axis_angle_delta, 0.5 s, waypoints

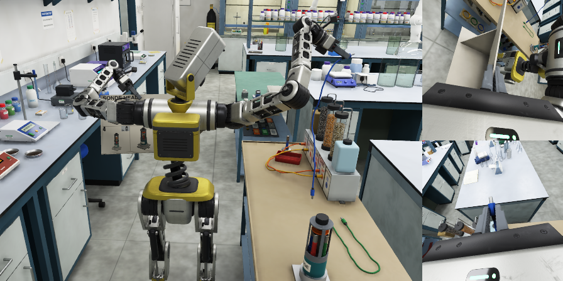R 90 -645 670, 9 -86 -50, -99 -10 0, 14. L 415 259 378, -25 -70 -67, -86 -15 48, 3. Base. Camera -1347 -176 886, 92 3 -38, 4 -100 2

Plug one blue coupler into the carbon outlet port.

right position: 0.0 0.0 -1.9; rotation: 0.70 -0.71 0.02 0.3; gripper: 0.0
left position: 0.0 0.0 0.1; rotation: -0.61 0.79 0.00 0.3; gripper: 0.0
